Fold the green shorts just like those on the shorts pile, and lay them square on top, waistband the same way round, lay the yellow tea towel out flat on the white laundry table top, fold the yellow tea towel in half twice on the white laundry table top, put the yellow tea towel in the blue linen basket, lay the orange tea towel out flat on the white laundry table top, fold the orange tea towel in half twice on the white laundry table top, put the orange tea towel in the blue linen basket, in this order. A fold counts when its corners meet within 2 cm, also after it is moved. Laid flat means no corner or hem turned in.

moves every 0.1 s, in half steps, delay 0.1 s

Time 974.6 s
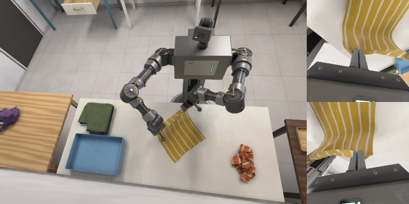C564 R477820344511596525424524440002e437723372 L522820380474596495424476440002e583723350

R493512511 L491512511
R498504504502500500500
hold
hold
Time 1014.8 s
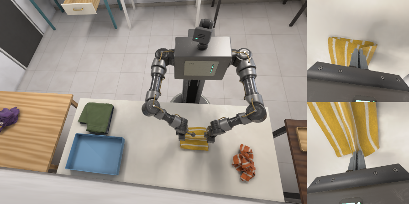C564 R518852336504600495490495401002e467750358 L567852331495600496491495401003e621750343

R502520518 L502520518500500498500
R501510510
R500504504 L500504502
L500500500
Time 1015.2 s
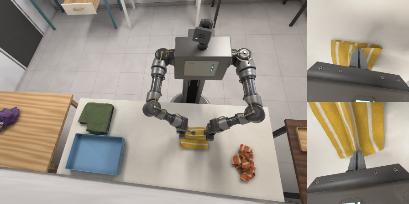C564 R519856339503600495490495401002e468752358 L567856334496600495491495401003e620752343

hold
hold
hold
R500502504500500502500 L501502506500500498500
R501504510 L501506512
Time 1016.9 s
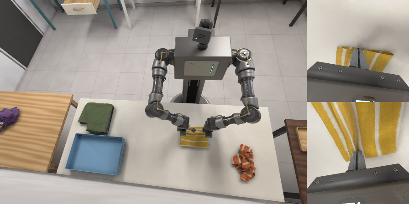C564 R519865346500600496492496400002e471759358 L568865343500600496493496400003e617759344

R500504502506500499500 L500504504504500500500
R500508504510500499500 L499508506508502501500
R500508504
L500502502504500500500
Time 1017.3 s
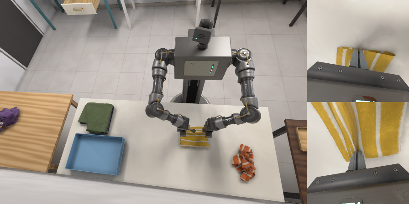C564 R519866347500600500492500400002e471760358 L568866344500600500492500400003e617760344

hold
hold
hold
hold
hold
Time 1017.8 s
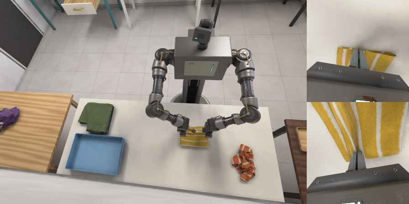C564 R519866347500600500492500400002e471760358 L568866344500600501492501400003e617760344

L500502502
hold
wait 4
L500502500
hold
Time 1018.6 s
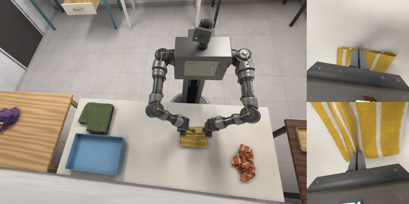C564 R519866347500600500492500400002e471760358 L568866344500600501492501400003e617760344

R498502504500500502511 L500502504500500500510
R499502508 L501500508
R501500512500498500518 L501500510500500500517
R501500510 L503500510
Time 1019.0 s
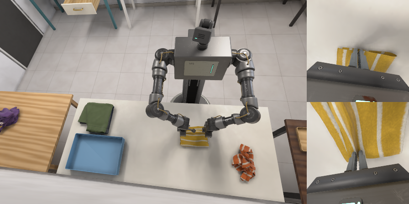C564 R519866348500600500493500400020e471760358 L568866345500600501492501400019e617760344

R501500508500500500506 L501500510500500500508
R501500510 L501500510
R501500510500500500507 L501500508500500500507
R501500508 L501500508
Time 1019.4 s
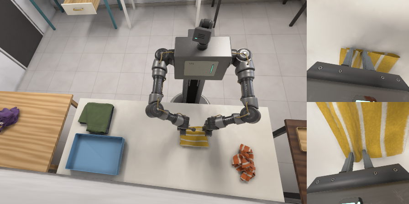C564 R519866350500600500493500400033e471760358 L568866347500600501492500400034e618761344

R501500508500500500508 L501500508500500500507
R501500508 L501500508
R501500508500500500507 L501500508500500500507
R501500510 L501500510
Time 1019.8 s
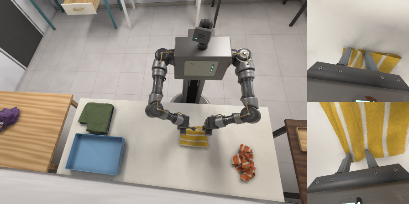C564 R520866352500600500493500400048e471761359 L568866349500600500492500400048e618761344

hold
hold
hold
R500486500 L500488502
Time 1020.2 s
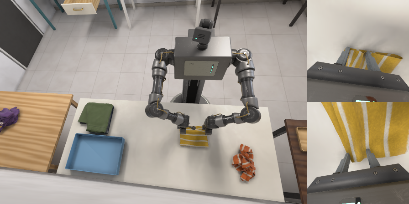C564 R520866353500600500493500400048e471761359 L569866349500600500492500400048e618761344

R500472500500500500497 L504474502
R500462500500502498509 L514460501501500506500
R502462502500504496500 L526458501501500512500
R504472502500504496500 L540466502502502518500
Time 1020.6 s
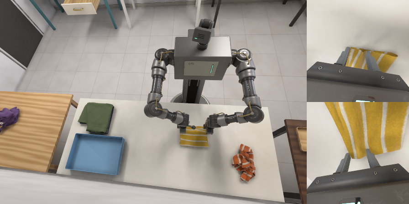C564 R520859353501600500491500400047e468756358 L571859350496600501492500400048e625756344

R504484500 L553478503502504520497
R504490500502504498500 L561488504502504520500
R504492500500504496497 L561492504502504520500e603492530
R504494500499504494500 L559494504502502520500e604496538
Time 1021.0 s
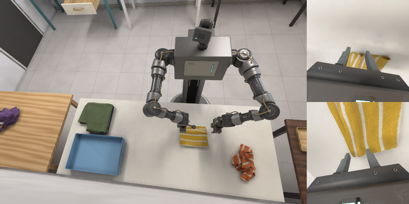C564 R521857353503600500489500401045e467755358 L583856350482598502489500401045e648754348

R504492500 L557496504502502522500e609506549
R504492500500502496500 L557502504503502528500e617512563
R504490500499500494497 L557506504503500534496e607516570
R504492500499500494500 L557512502504500536500
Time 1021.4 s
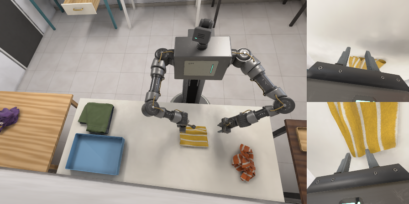C564 R521855352507600499488500401041e464754359 L595856351463593505488500401041e671756360

R504492500499500494500 L551514503503500534500
R502494500 L540512500503500528500
R500494500500500498500 L530510501502500522500
R502498502500500498500 L514506501
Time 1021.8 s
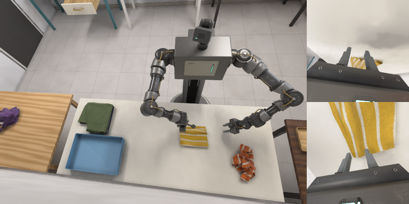C564 R522853352510600499488500401041e463753359 L604858351445583507488500401041e684760372

R500500500
hold
L500500500
R502500502500500500497
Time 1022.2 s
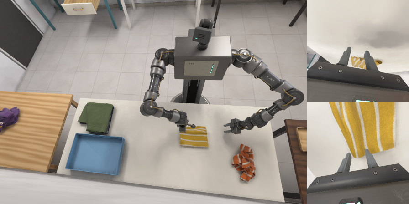C564 R522854352510599499488500401041e462753359 L605859351444582507488500401041e684760373

R514500501500500500497
R526500497
R540500494500500498500
R550500493500500496500
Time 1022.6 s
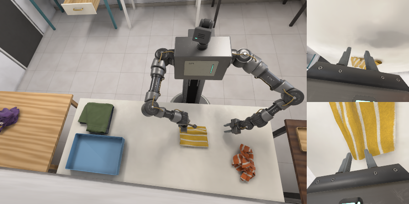C564 R527854352511599499488500401038e467754358 L605859351444582507488500401041e684760373

R556500492
R558500492500500498500
R560500492500500496497
R558500492
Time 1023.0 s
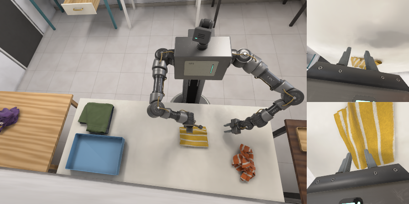C564 R539854350513599499488501401038e476756357 L605859351444582507488500401041e684760373

R556500492498500496500
R556502494498498496496
R556502494
R558502492
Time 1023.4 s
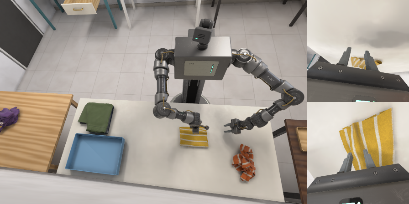C564 R551854349515599498488500401033e486757356 L605859351444582507488500401041e684760373

R557504490
R556508492
R554512493
R550518493500502500496
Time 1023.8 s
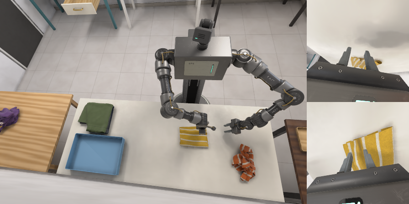C564 R563856347515599498489500401033e498759357 L605859351444582507488500401041e684760373

R538532496
R522542498
R508540499
R502530498
